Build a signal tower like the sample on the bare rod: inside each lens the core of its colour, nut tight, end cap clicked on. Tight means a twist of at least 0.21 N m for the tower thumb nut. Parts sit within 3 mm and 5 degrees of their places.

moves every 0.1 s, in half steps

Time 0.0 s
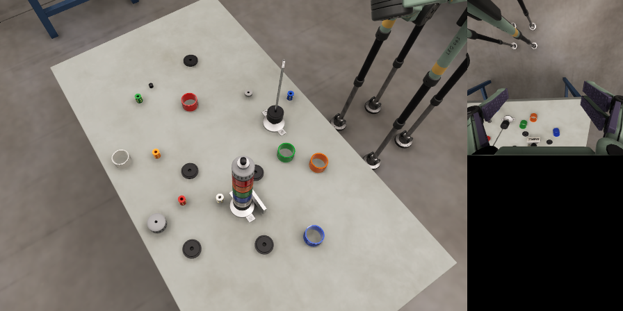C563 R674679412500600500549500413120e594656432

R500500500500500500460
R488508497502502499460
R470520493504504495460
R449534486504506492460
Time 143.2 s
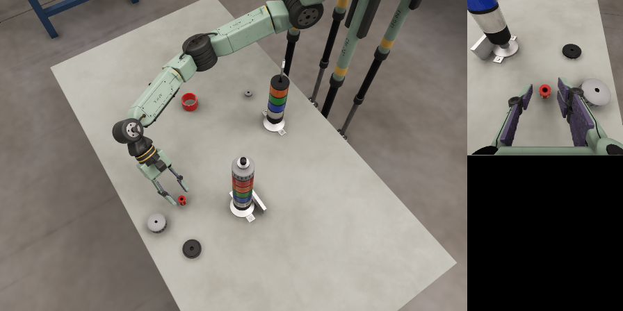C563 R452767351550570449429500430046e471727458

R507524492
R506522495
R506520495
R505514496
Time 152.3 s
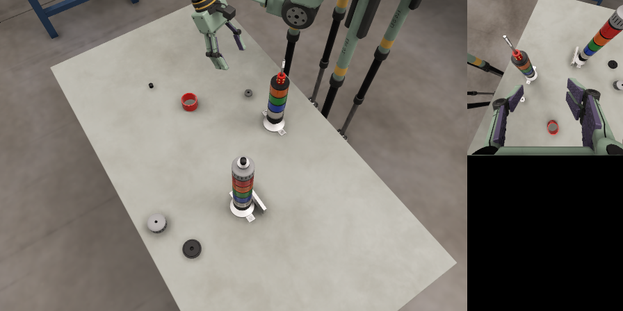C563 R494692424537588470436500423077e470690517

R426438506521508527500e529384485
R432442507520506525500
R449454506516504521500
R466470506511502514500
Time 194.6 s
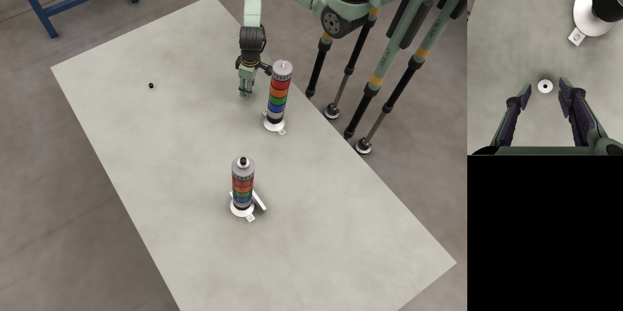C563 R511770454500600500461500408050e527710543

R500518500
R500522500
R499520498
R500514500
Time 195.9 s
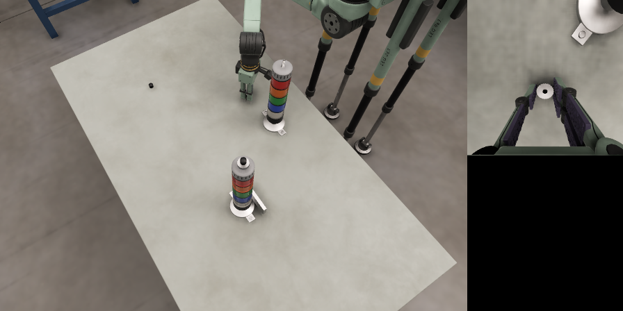C563 R511775454500600500461500408028e527713543

hold
R500496500
R500474500500500500494
R498446497500498500500
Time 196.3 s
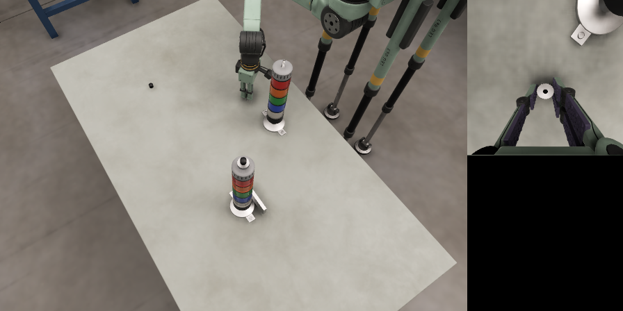C563 R511773454500600500461500408027e527711543

R494418492e487466490
R492398486502496499500
R488394481502494499500
R486392475500494500500
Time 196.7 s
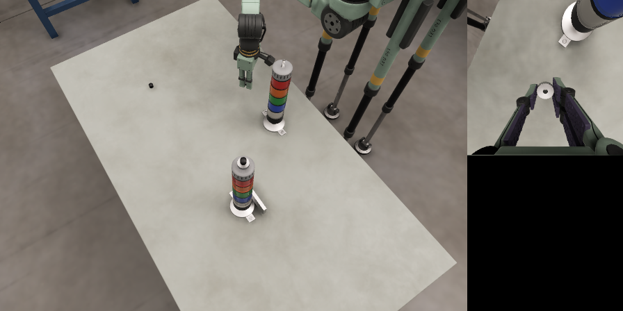C563 R509752451500600500464500407027e524701540

R488392471499494498500e485418471
R492392471499494498500e493404468
R498390468500496500500e493416465
R504394466500496500500e489434460
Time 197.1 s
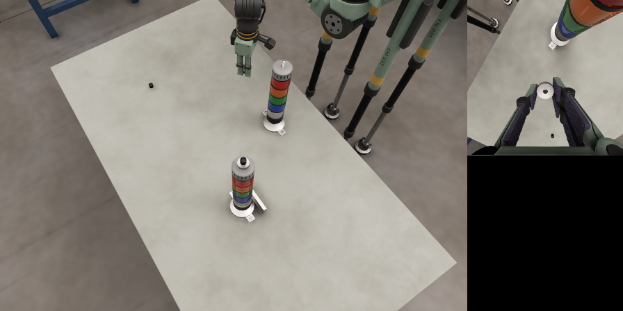C563 R508729445500600500467500405027e521684533

R512396466
R517394464500498500500
R526400462500498500500
R534402456500496500500
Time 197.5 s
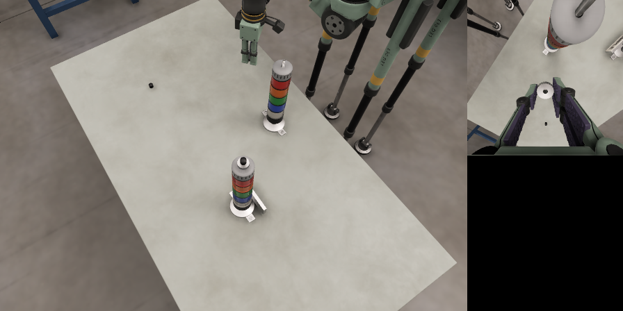C563 R512706437500600500469500405027e519670523

R549418452e490452442
R561430448502498499500
R559454455
R548476468499498498500
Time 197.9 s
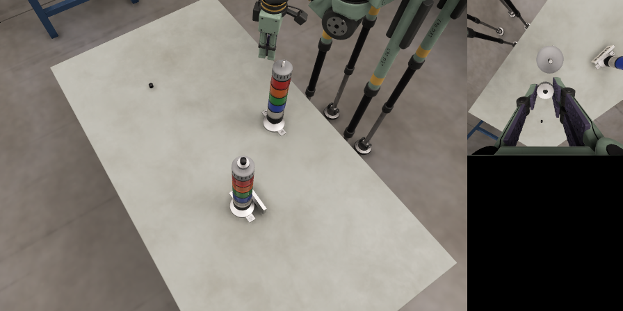C563 R523691427500600501471501404027e518660511

R533494480
R520502487
R509504493
hold
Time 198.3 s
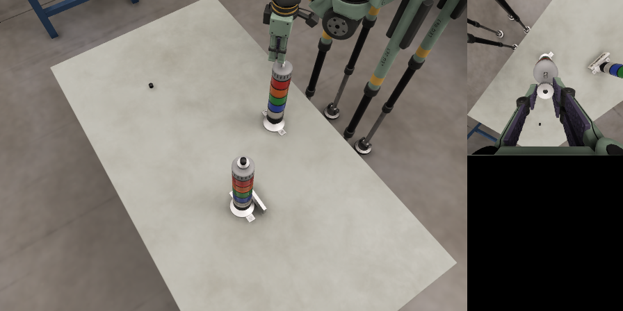C563 R529690423500600500472500404027e518658508

R500502500
hold
hold
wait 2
R502500499
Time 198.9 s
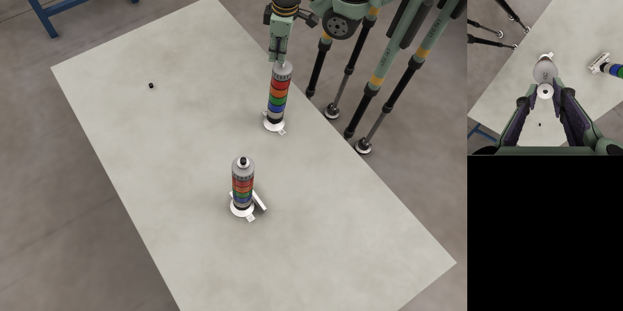C563 R529691423500600500472500404027e518658508

R506500498
R510500497
R512500496e494504492
R512500496e490508490
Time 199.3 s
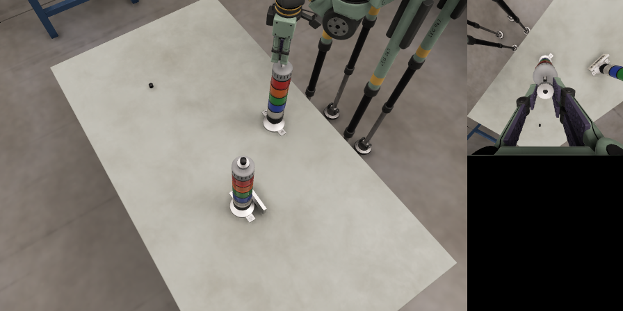C563 R531691422500600500472500404027e518658508

R510500497e490508490
R512500499e490508490
R510502497e491508492
R506504498e494506495
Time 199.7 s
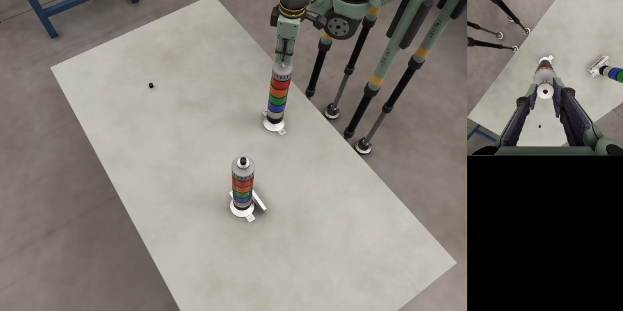C563 R533691422500600500472500404027e516660506

R502506499
R500508500
R500510500
R500510500
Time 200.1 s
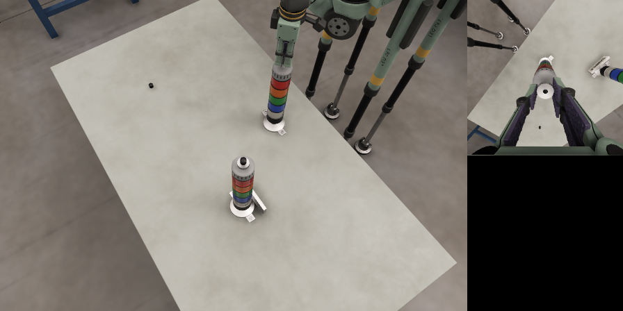C563 R533693422500600500472500404027e515661506

R500510500
R500510500
R500510500
R500510500
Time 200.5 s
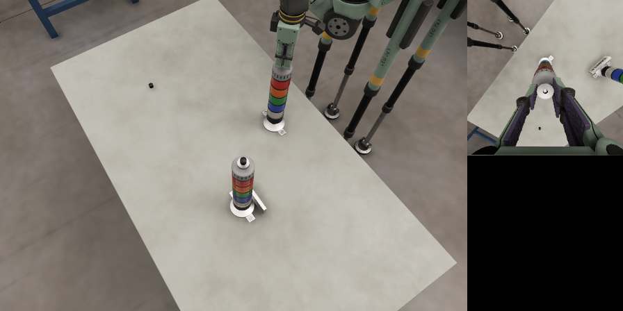C563 R533695422500600500472500404027e515662506

R500510500
R500510500
R500510500
R500510500
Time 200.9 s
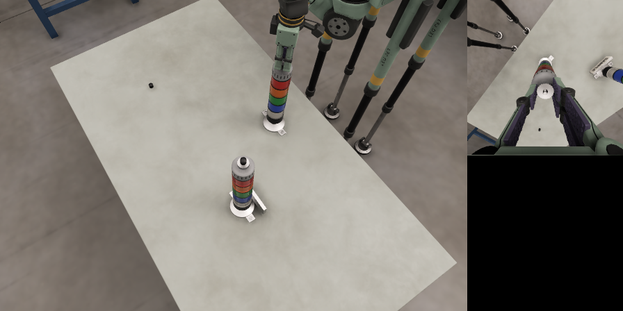C563 R533697422500600500472500404027e514663506

R500508500
R500500500
hold
hold
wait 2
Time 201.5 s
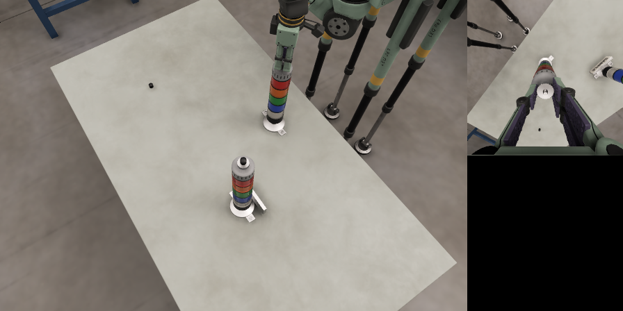C563 R533697422500600500472500404027e514663506

hold
R500500500500542500500e507490502
R500500500500584500500e506492501
R500500500500600500500e506494501
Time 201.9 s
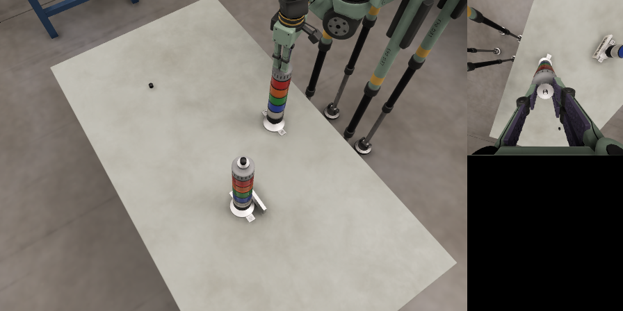C563 R533698422500600500437500422027e515662507

R500500500500600500500e502498499
R500500500500602500500e502498499
R500500500500596500500e499500498
R500500500500570500500e502498499
